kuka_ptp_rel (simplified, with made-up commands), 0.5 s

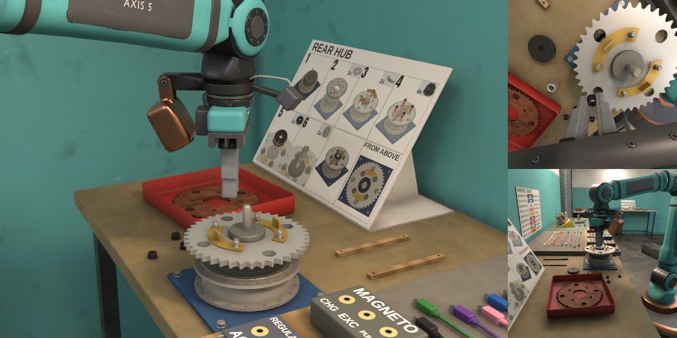R joints -26 -6 107 0 79 -122, 539 238 131, 0 1 -100, -52 -85 -1, 12. Base. Camera 180 -513 438, 44 84 -32, 89 -46 0

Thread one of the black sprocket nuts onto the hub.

PTP_REL {A1 3.02, A2 0.59, A3 0.73, A4 -0.12, A5 -1.39, A6 -34.89}
GRIP(0.0)
